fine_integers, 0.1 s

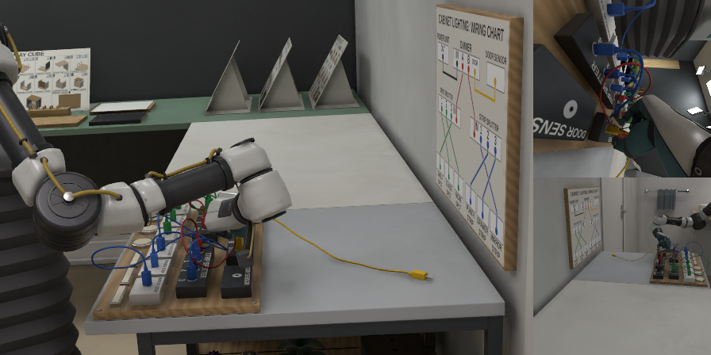R 429 -258 889, 57 55 -62, -64 76 8, 12, tips 15 28 125, 15 66 125, 6 43 73, -10 41 65, -22 39 59. Base. Camera -195 -1494 1363, 47 84 -25, 86 -50 -6
42939,-25814,88940,-7410,21546,4693,1183,1510,2780,12454,1502,6600,12544,647,4327,7256,-1005,4098,6478,-2151,3915,5878,0,0,0

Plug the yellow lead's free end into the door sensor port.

42500,-26884,93709,-6697,22329,4089,1168,1506,2790,12454,1485,6529,12537,642,4352,7340,-1005,3998,6578,-2068,3926,5970,-11,2,-2
